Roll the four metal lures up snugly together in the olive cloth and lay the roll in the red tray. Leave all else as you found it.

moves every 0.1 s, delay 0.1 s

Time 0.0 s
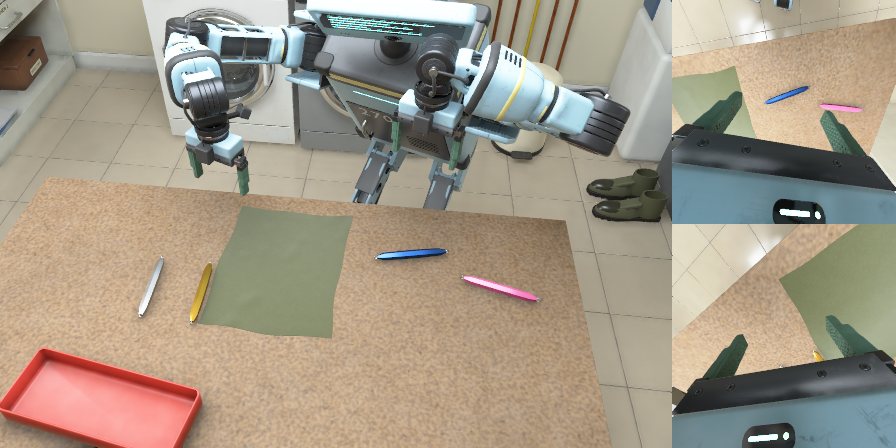C545 R436726505500600500588500453110e411682578 L540700495500600500588500452110e613669481

hold
B501499501
B502495504
B504490508
B507485513
B509481517
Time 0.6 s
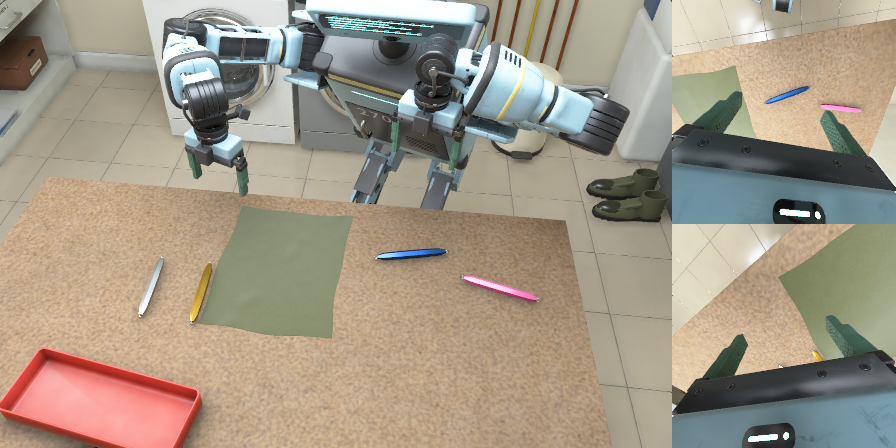C545 R434726504500600500589500455110e407682575 L539700495500600500589500454110e611669483

B511477520
B512473523
B514470526
B515467529
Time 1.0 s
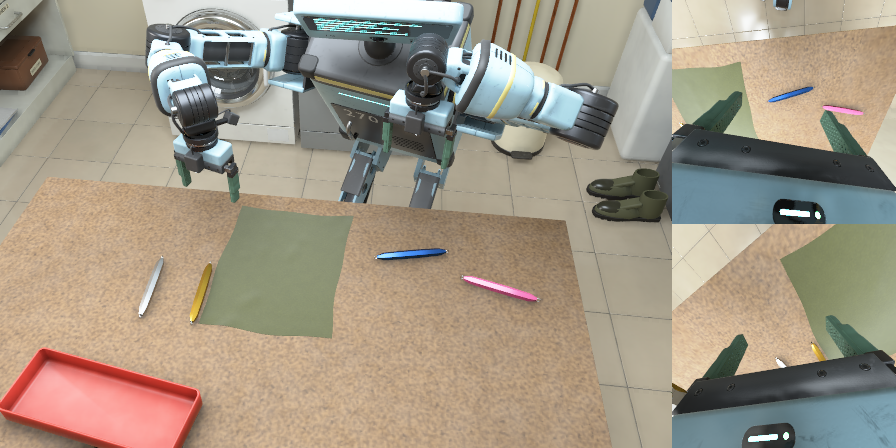C545 R429726497500600500592500461110e397682566 L534700496500600500591500459110e607669488

B516466531
B517464532
B518463532
B518463532
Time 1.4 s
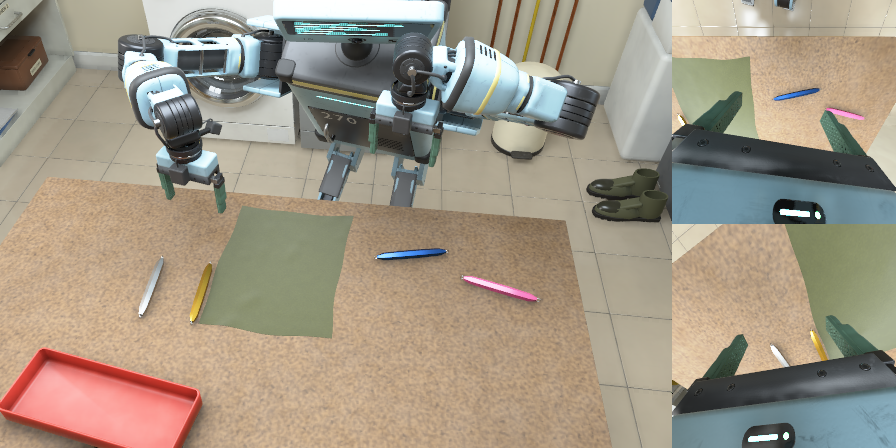C545 R423726487500600500595500469110e384682553 L527700495500600500595500468110e600669495

B517464532
B517465531
B516467530
B515469528
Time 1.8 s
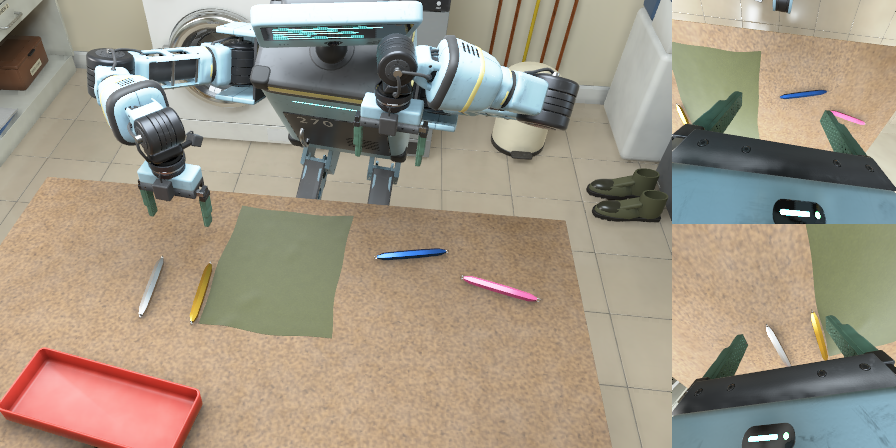C545 R417726476500600500598500479110e373682538 L520700494500600500597500477110e593669501

B513472525
B511475522
B510479518
B508483514
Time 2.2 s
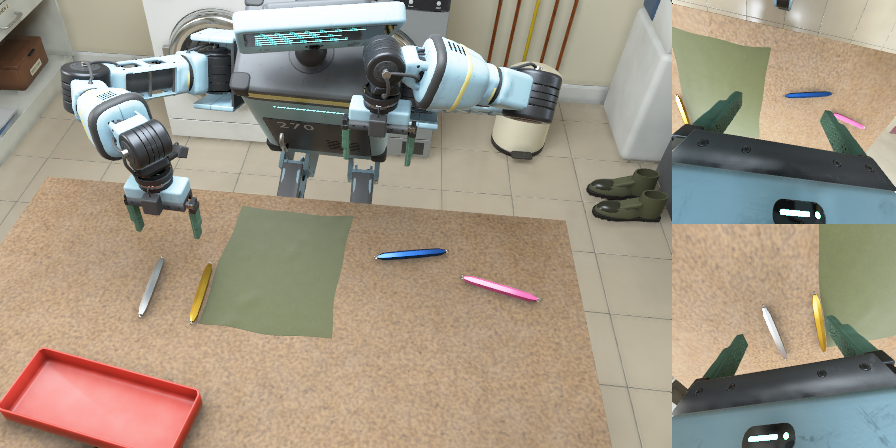C545 R414726468500600500599500486110e365682527 L515700493500600500599500485110e588669505

B505488511
B503492507
hold
hold
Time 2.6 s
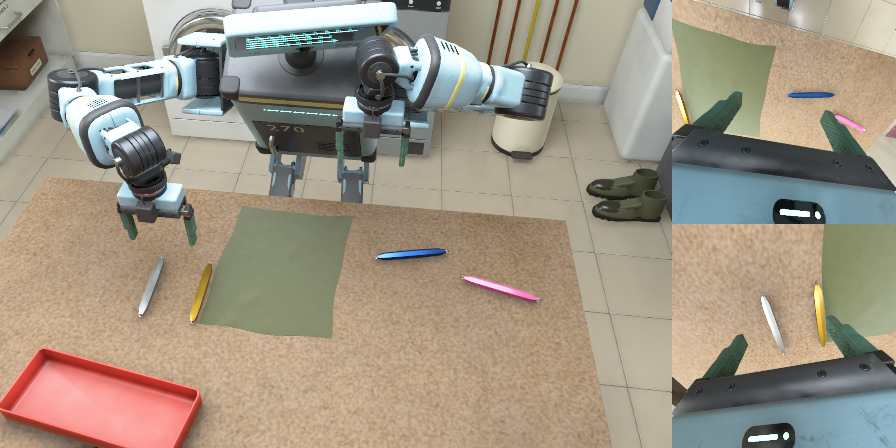C545 R412726464500600500599500489110e363682523 L513700493500600500599500487110e586669506

hold
hold
hold
R501501499500500500460 L500501499500501500460
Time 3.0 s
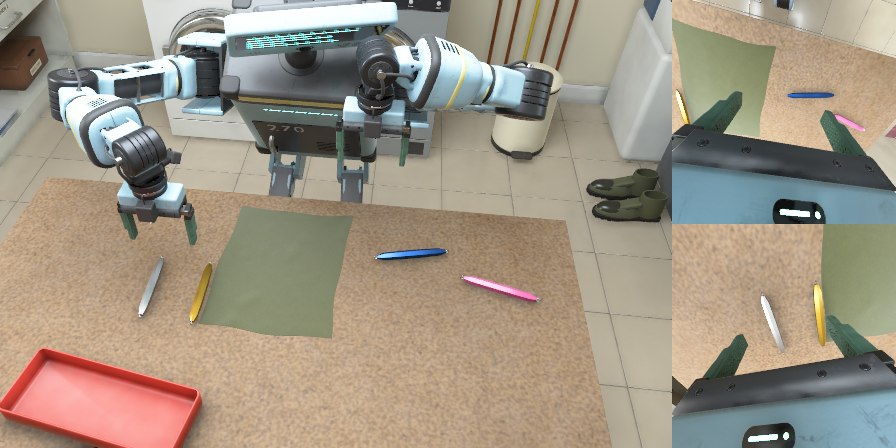C545 R412726464500600500599500488110e363682523 L513700493500600500599500487110e586669506

R508506493500499500460 L505508497500507500460
R516513486500499500460 L510516494500516500460
R527521477500498500460 L516526490500525500460
R533525472500498500468 L520533487500531500500
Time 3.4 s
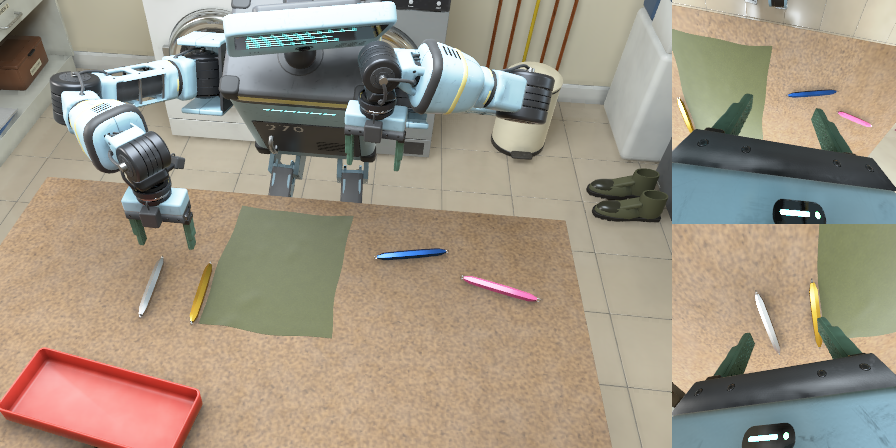C545 R417730460500600500599500490074e369685517 L516704491500600500596500471069e590675506

R529522476500498500500 L522536486500534500500
R520516483 L522536486500536500500e519527506
R510508492 L521535486500536500500e517523508
L521536486500536500500
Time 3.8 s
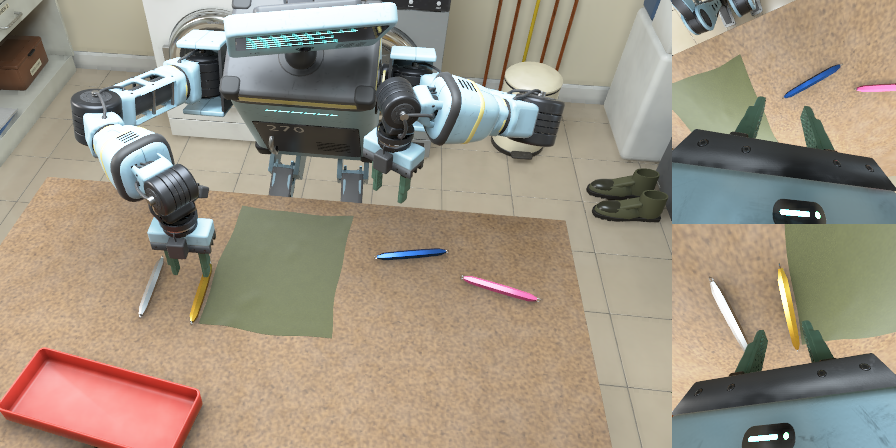C545 R428739451500600500600500492050e378688510 L525720485500600500569500428050e598688508

R500499499 L522536486500535500500
L521534487500534500500
L517527489499528500500
L512519493499519500500
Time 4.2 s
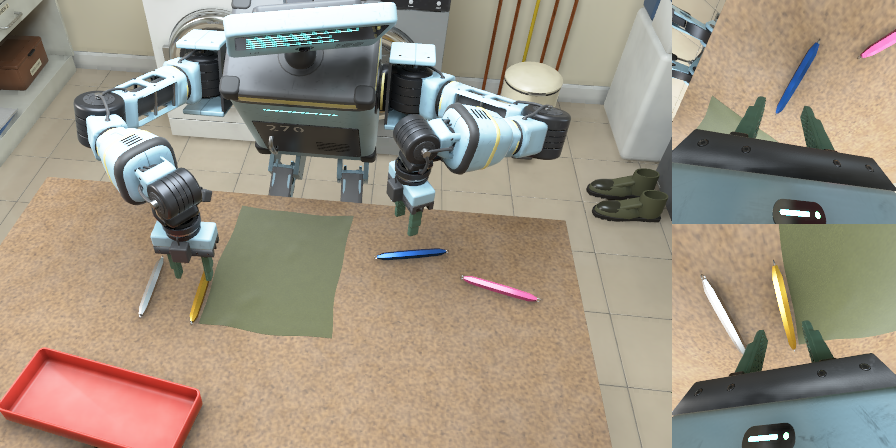C545 R428739451500600500600500492050e379688510 L534735479500600501525501403050e604697512

L506509497500510500500
L502503499
hold
hold
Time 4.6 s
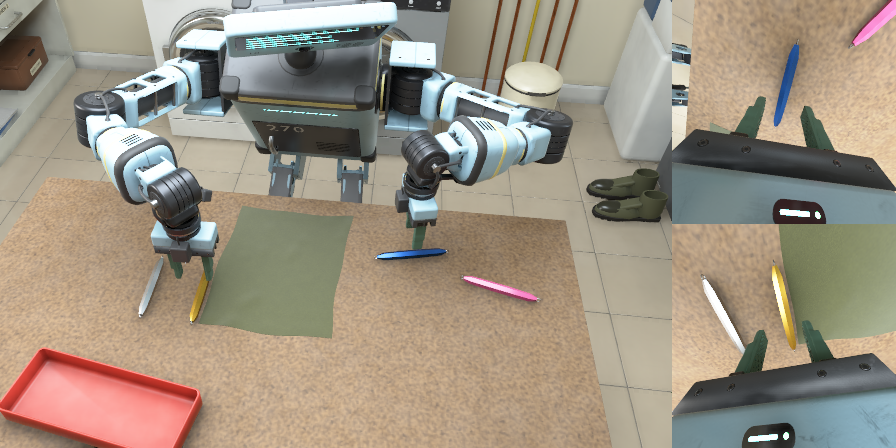C545 R428738451500600500600500492050e378688510 L537739477500600500512500401050e605699513

R501507500 L500506500
R503520501 L500518500
R505529501500501500500 L501528499500501499500
R505530500 L501530499
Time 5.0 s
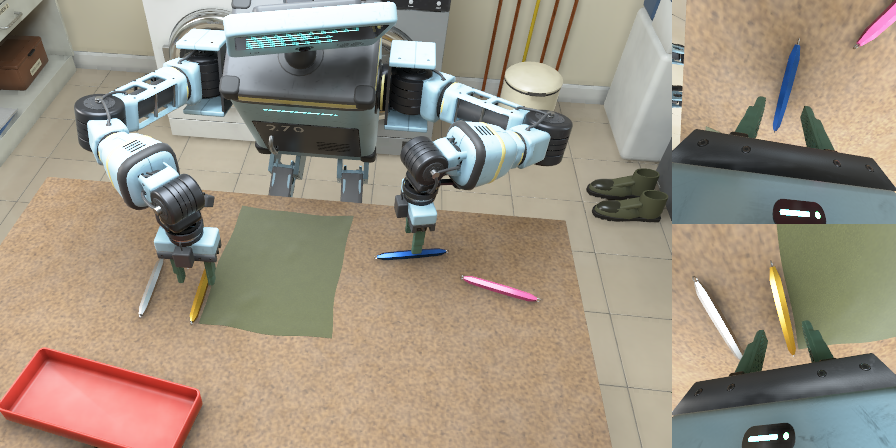C545 R429746451500600500600500491050e378692510 L537745477500600500512500401050e605701513

R504524500500501501500 L501523500499501500500
R502514501 L501512500
R501506501500500500500 L500505500
R499504500 L500504500
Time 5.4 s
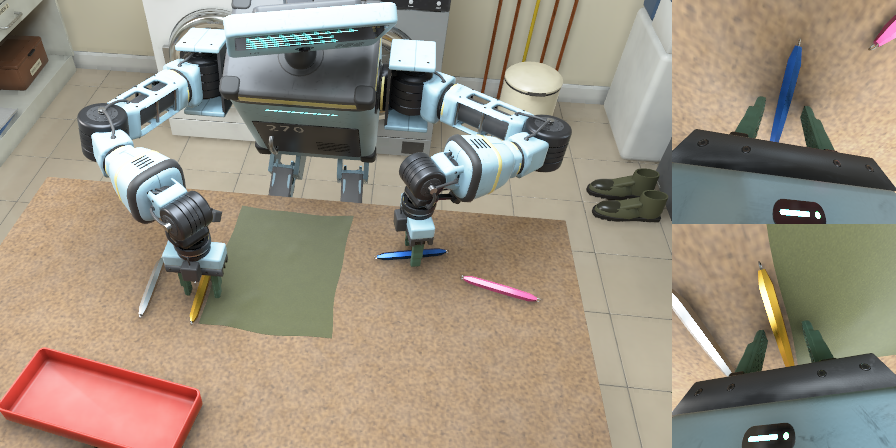C545 R431753451500600500600500490050e379695509 L537752477500600499511499401050e606704513

R499505500 L500504500
R500504500 L500504500
R500505500 L500504500
L500504500
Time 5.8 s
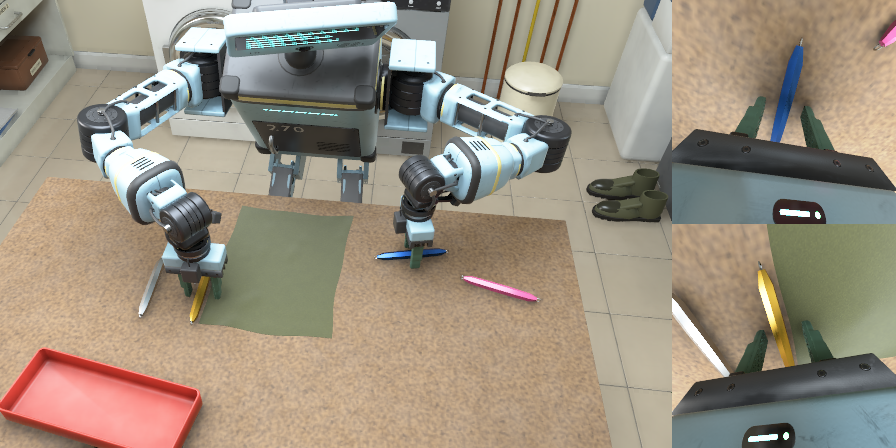C545 R430753451500600500600500490049e379696509 L537754477500600500511499401050e606705513

L500503500
L500504500
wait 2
R500502500 L500501500
R500499500501500501460 L499498500500500500460
R500498500500500501460 L499497500500500500460
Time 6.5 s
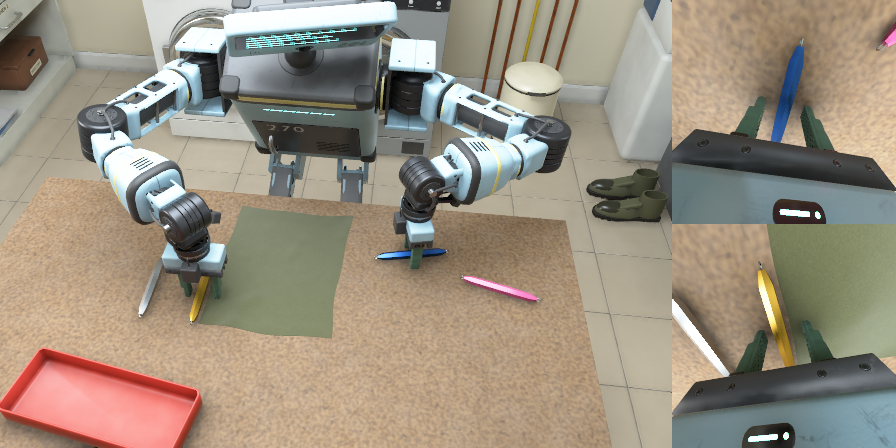C545 R430753451500600500600500490050e379696509 L537754477500600500511500401050e606705513

R500499500500500500460 L500498500500500500464
R499499500500500500472
R500500500
hold
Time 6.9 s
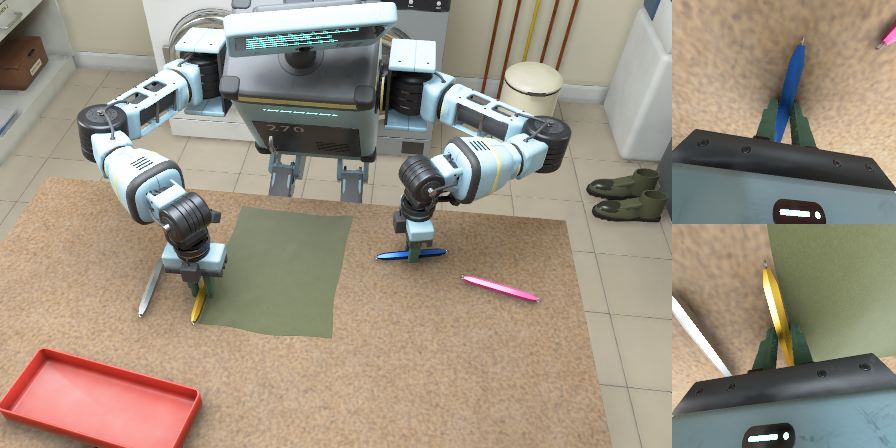C545 R430753451500600500600500490019e379696509 L537753477500600500511500401019e606705513

hold
hold
R500489500 L500489500
R501476500 L500477500
R503465502500496500500 L498466499500501500500
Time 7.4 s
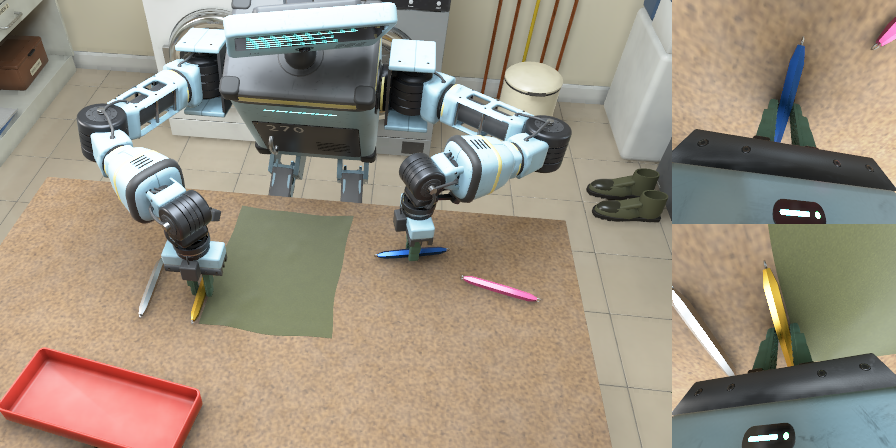C545 R430748451500600500600500490019e379694509 L537749477500600500511500401019e606703513

R508462505500491500500 L496461495500503500500
R518472508500479500500e509484499 L486467483500510500500
R528485512500468500500e513489496 L477478473500516500500
R533494515500463500500 L477488473500516500500e473492476
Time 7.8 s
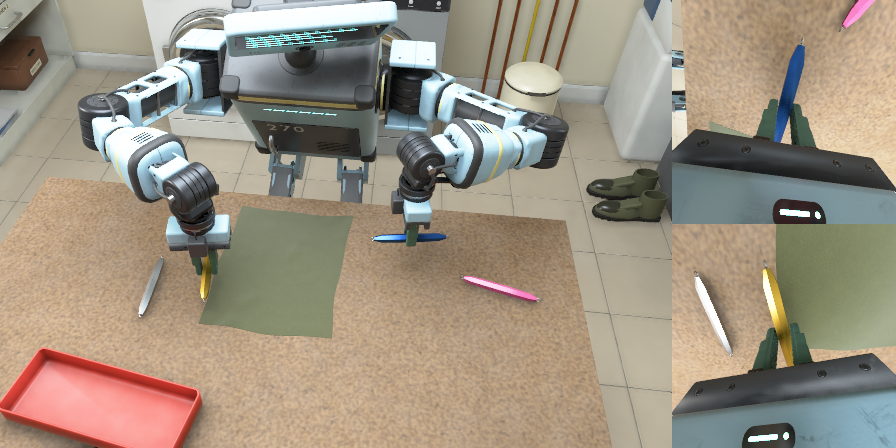C545 R438737455500600500598500520019e382688509 L531735471500600500497500400019e599698506

R534496516500462500500 L483493479500512500500e482493485
R534496516500461500500 L491497489499507500500
R534497516501461500500 L497499497
R534498516501461500500
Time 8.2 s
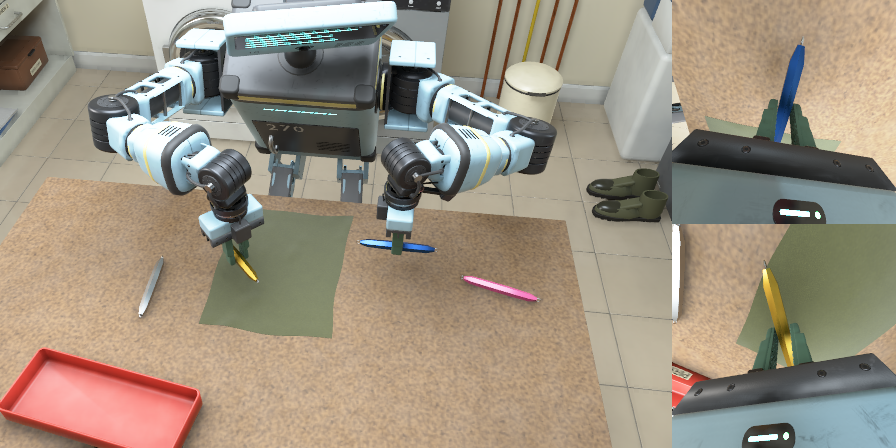C545 R452735462500600500571500571019e389688506 L526734465500600500485500401019e593696502

R533499516500462499500
R532504515500463499500e519501494
R528511514500467500500
R518521509500479500500
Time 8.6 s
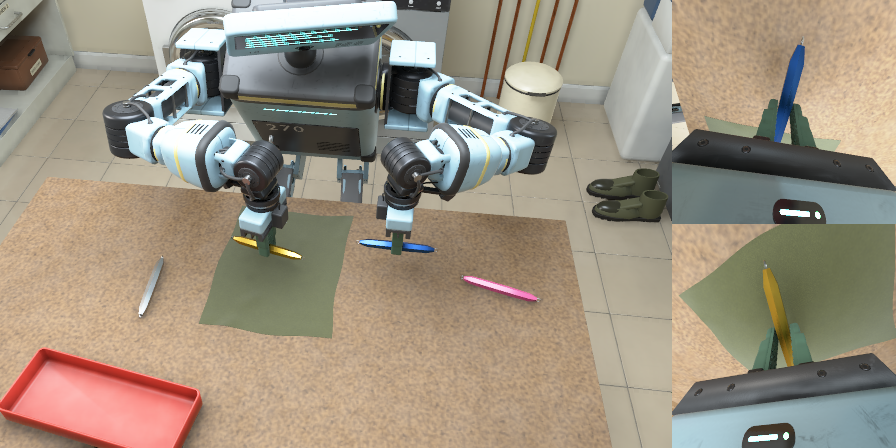C545 R466737468500600500524500597019e397689503 L526734465500600500485500401019e593696502

R509528504500490499500
R502528501
R500523501
R499517500
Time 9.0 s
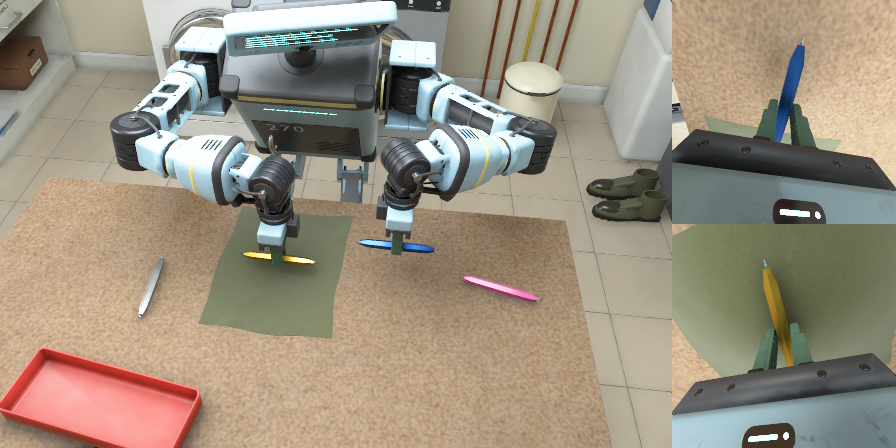C545 R468749469501600500515500599019e398696502 L526734465500600500485500401019e593696502

R500512500
R500505500
R500502500500500501510
R500500500500500501507
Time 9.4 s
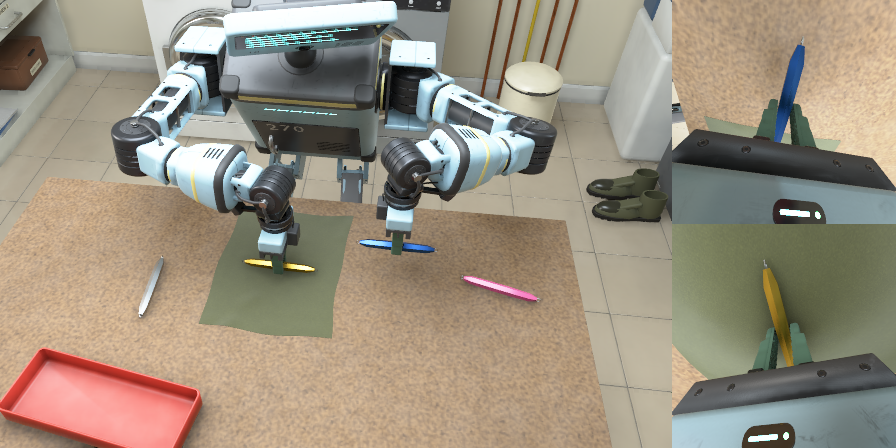C545 R468752469500600500515500599021e398698502 L526734465500600500485500401019e593696502

hold
hold
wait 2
R500489500
R499477500e499485502 L498499501
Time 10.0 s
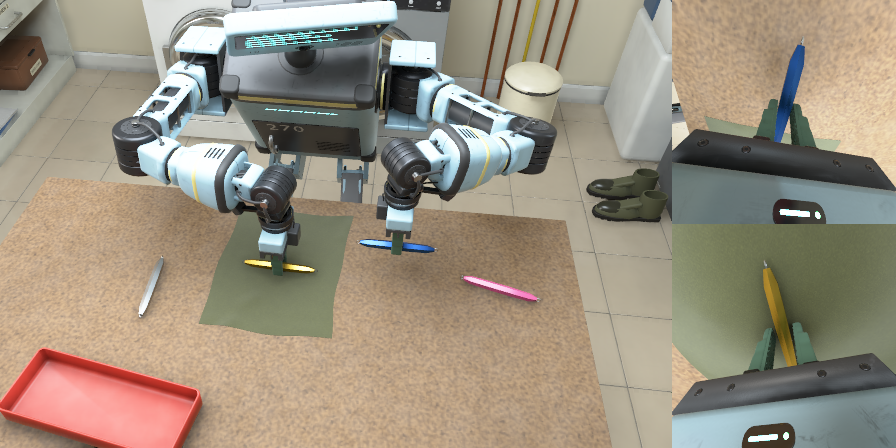C545 R468752469500600500515500599026e398697502 L526734465500600500485500401019e593696502

R497465500500501500500e499478503 L489499503
R491462498500504500500 L477500505
R472473494500513500500 L460500508
R452489490500522500524 L445500512e461493477
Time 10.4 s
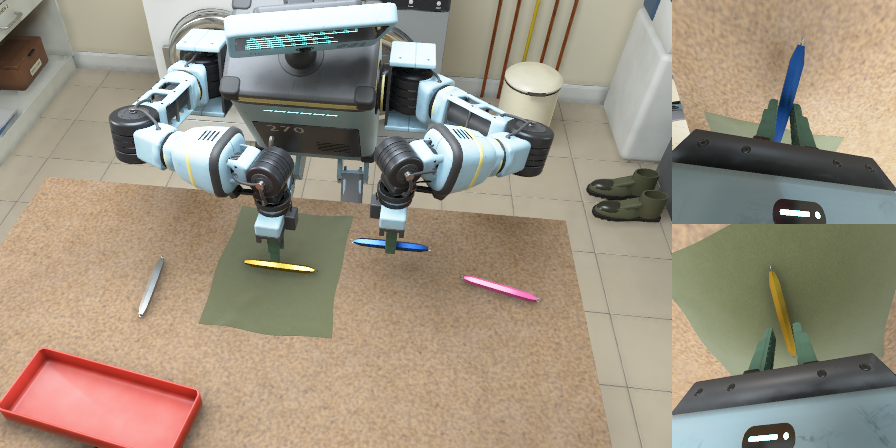C545 R465738468500600500520500598026e394689504 L520734467500600500485500401019e587696497

R441498488500529499500 L436500514e453491476
R439501487500534500500 L434500515e446494477
R442502488500538500500 L434501515e445495481
R446502489500539500500 L436502514e443496485
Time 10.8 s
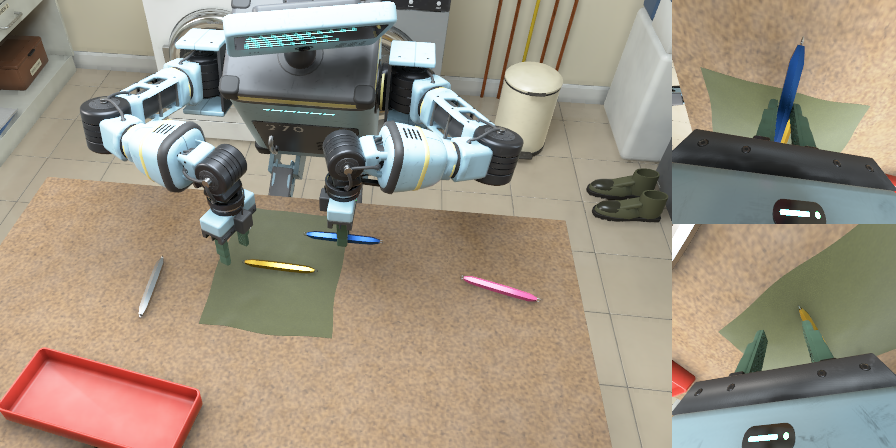C545 R440737463500600500561500579050e377689511 L492734473501600500485500401019e564693487

R448503489500538500500 L444507513e449499490
R448503489500539501500 L455514511e460504494
R449501489500538501500 L474521505
R451501490500536500500 L490529502
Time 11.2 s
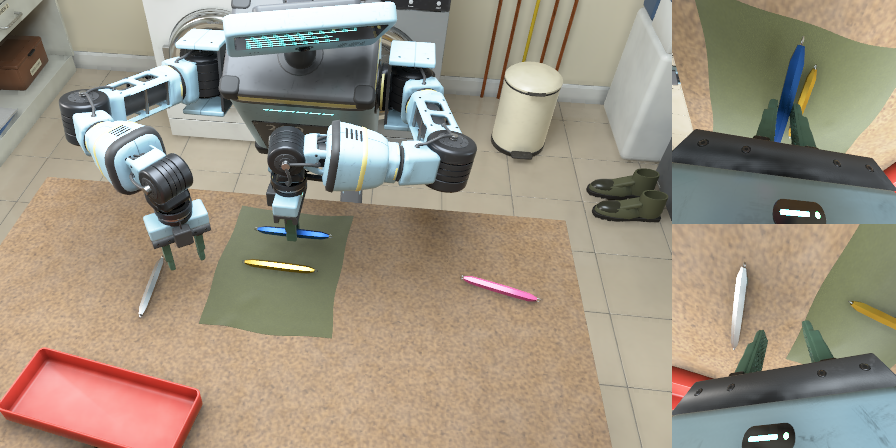C545 R418737458500600500595500532050e366690518 L470739479501600500485500401019e547695484

R461502492500529500500 L498529500
R473501494500521501500 L500524500
R486501497500511501500 L501517500
L501512500
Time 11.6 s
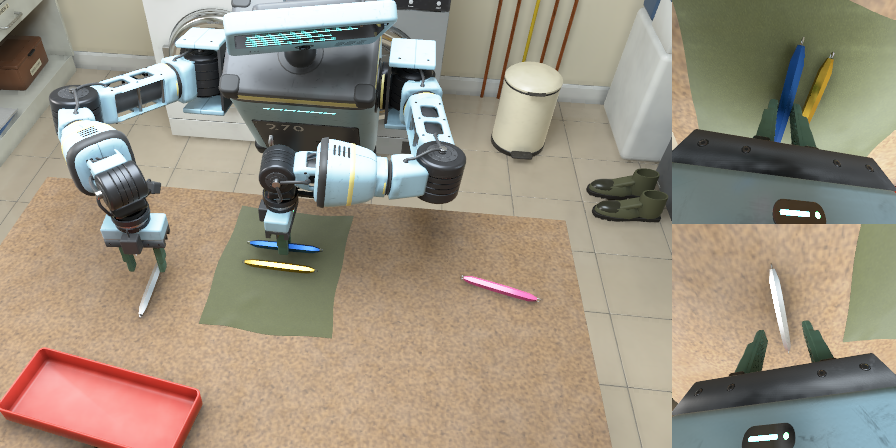C545 R402738455500600500600500493050e362691521 L469751479500600500485500401019e547701484

L500505500
L500502500500500500510
L500500500500500500507
hold
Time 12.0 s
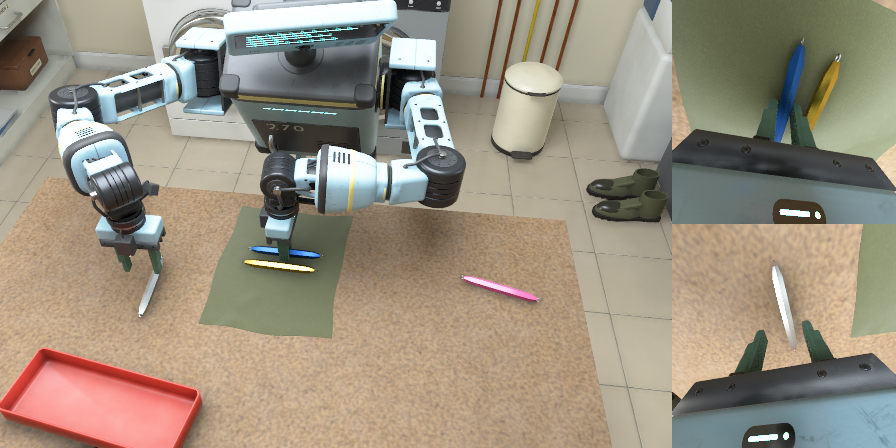C545 R402738455500600500600500492050e362691521 L469753479500600500485500401026e547702484

hold
hold
hold
R502510501 L500490500
R503521501 L501478500
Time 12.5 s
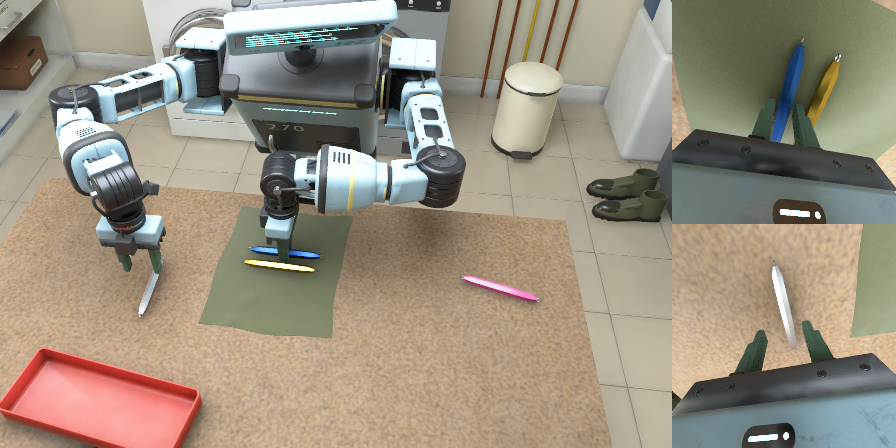C545 R403740455500600500600500492050e362692521 L469751479500600500485500401026e547701484

R503526501e499508500 L502467500e500481501
R503525501500499499500 L507464499e505479502
R502520500 L524472495500501500500e523484504
R500516500 L543485490500502500500
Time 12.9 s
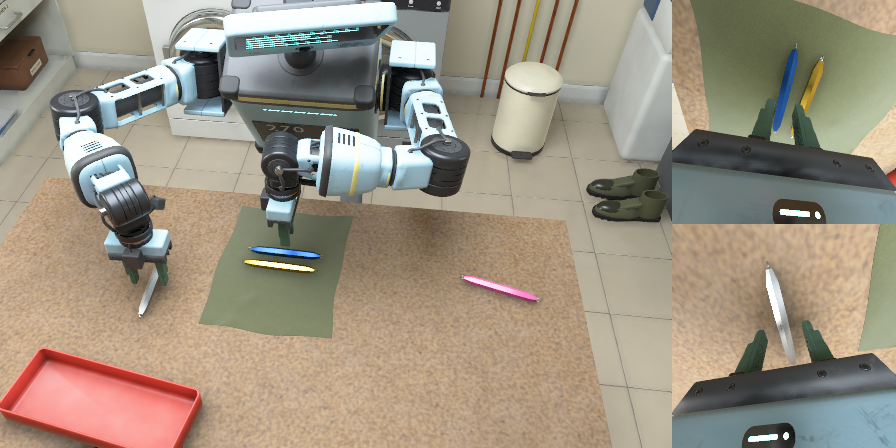C545 R403750455500600500600500493050e362696521 L473738478500600499485499401026e551694485

R501509500 L556496487501502500500
R501503500500500500460 L561500487501503500524
R500500500500500500460 L563501487500503500500e554504518
R500500500500500500460 L563502487500503499500
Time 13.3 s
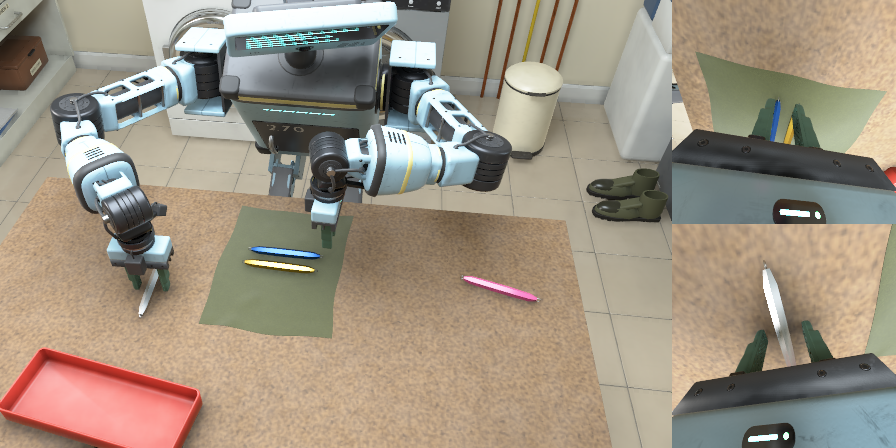C545 R404753455500600500600500493034e361697521 L499737472499600500481500402040e574696490

R500499500500500500474 L563502486500504499500
L563502486500504500500
L563501486500504500500e540504528
L563501486500504499500e536502529
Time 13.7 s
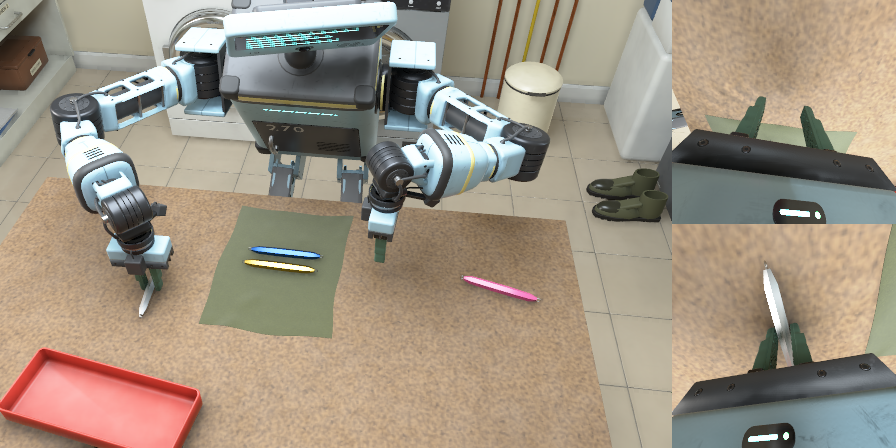C545 R404752455500600500600500493019e361697521 L526738465499600500475500403050e594699502

L563501486500504499500e532503529
R500500500 L562502487500504500500
L562502487500504500500
L562501486500504499500
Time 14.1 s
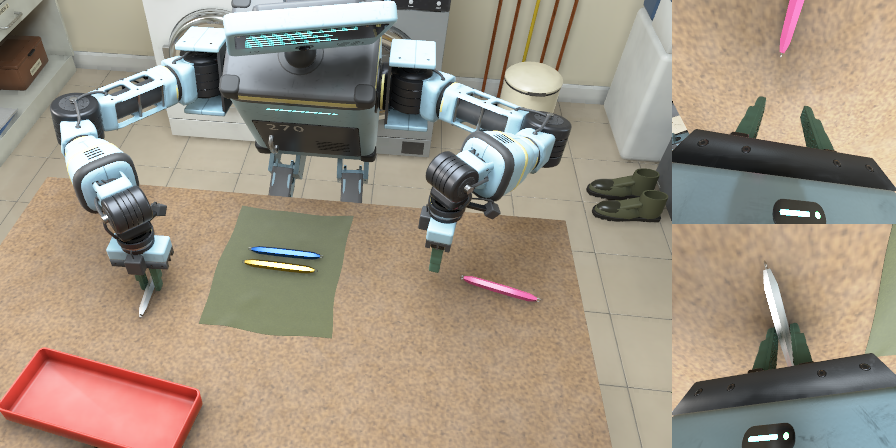C545 R403753455500600500600500493019e361697521 L553738459500600500469500405050e606701514

L560501487500504499500
L555502488500504500500
L541501491500503500500
L527500494
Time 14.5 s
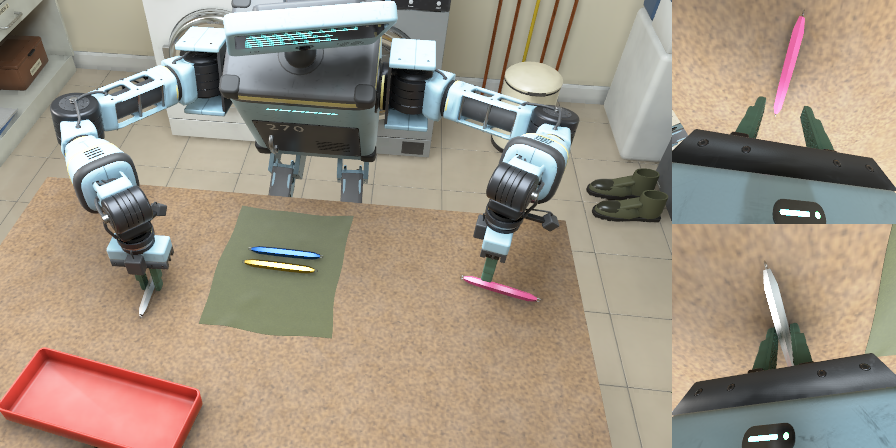C545 R404753455500600500600500493019e361697521 L577739454499600501464500407050e612702521

L512500497
hold
hold
R500489500 L500511499500501500500e501500501
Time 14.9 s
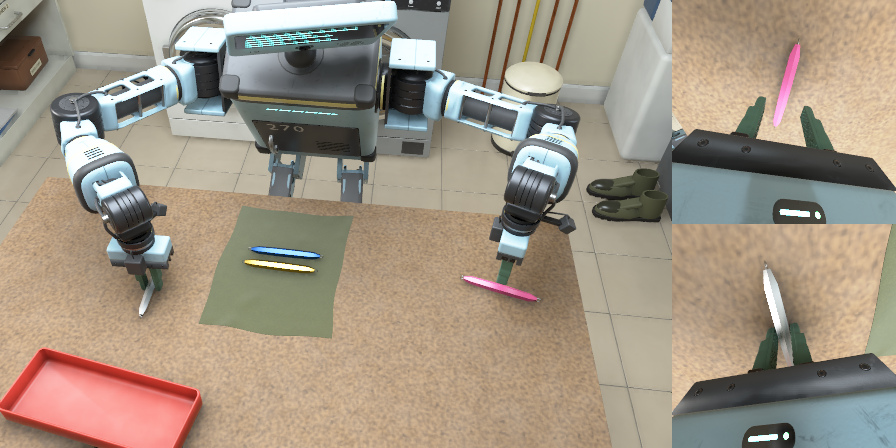C545 R404753455500600500600500493019e361697521 L580739453500600500464500407050e612702522

R500477500 L501521498e502502503
R504466500500498500500 L502525499
R510462502500493500500 L502525499
R527472506500482501500 L501521500
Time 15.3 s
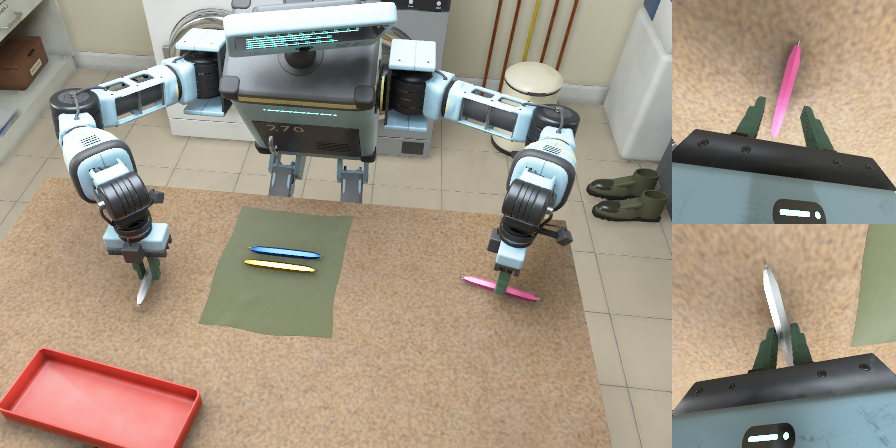C545 R405740455500600500600500498019e363692520 L580749453500600500463500407050e613704523

R544485509500472500500e517492488 L500516500
R554494511500465500500e522495484 L500509500
R556496511500463500500e525494484 L500503500500500500460
R557497512500462500500 L500499500499500500460
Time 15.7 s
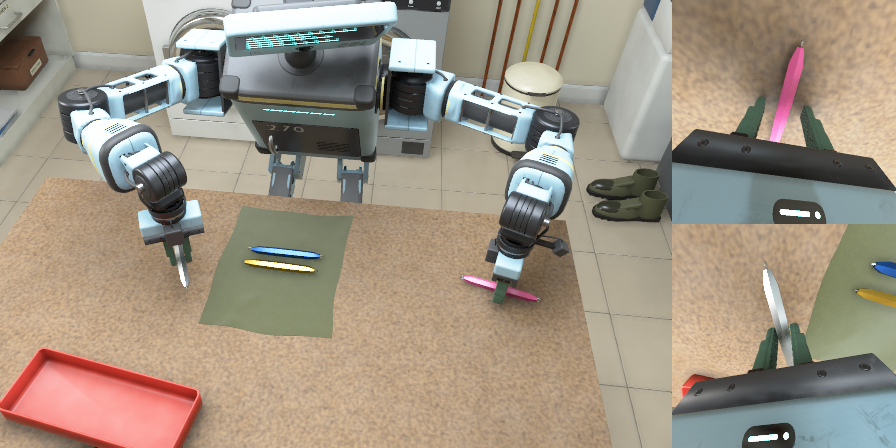C545 R427736460500600500589500545019e372689514 L580753453500600500463500407043e613705523

R557498513500462500500 L500500500500500500465
R557496512500463500500
R556497512500463500500e536497484 L500500500
R555498511500463500500e538496486
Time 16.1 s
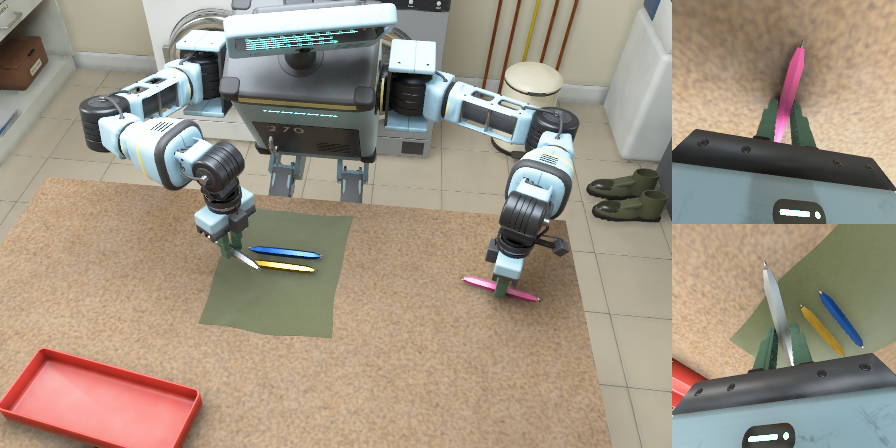C545 R451735465499600500551501586019e386688507 L580753453500600500463500407019e613705523

R552501511500466499500e538500487 L500499500
R537512508501476500500 L500491500
R520521504500487500500 L500481500
R507525502500495499500 L499470500
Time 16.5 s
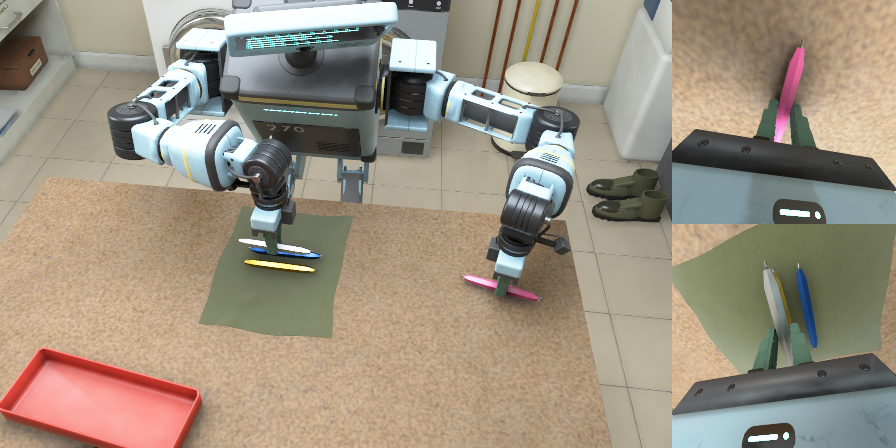C545 R468740469499600500516500599019e398691502 L581749453500600500463500407019e613704523

R501522501 L499464500
R499516500500500500500 L500467500
R500511500 L500477500
R501505500 L500488500
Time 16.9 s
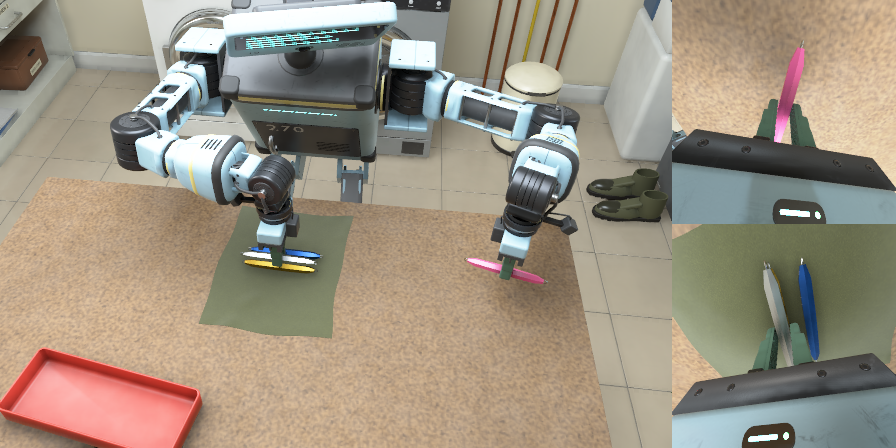C545 R468747469500600500515500599019e398695502 L580737453500600500463500407019e612701521

R500502500500500500510
R499500500500500500507
hold
hold
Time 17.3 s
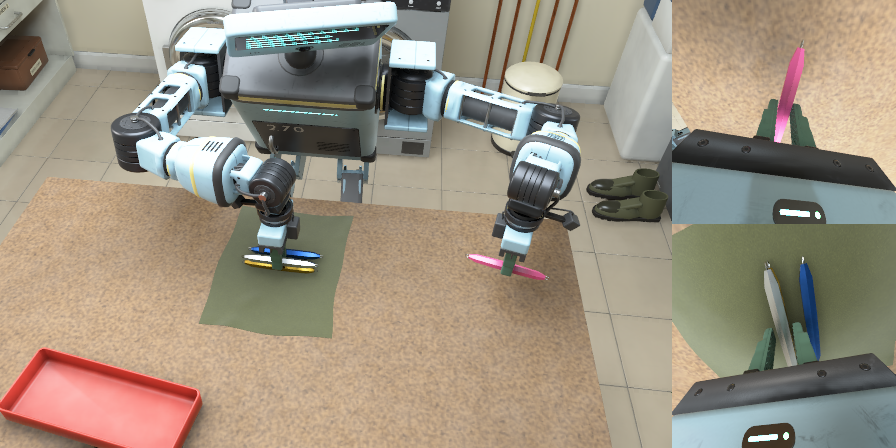C545 R468748469500600500515500599026e398696502 L580736453500600500463500407019e612701521

hold
hold
R500491500 L489499503
R499480500e500487502 L475499506500499500500e498497497
R492472501e495483504 L457499510499498500500e494495491
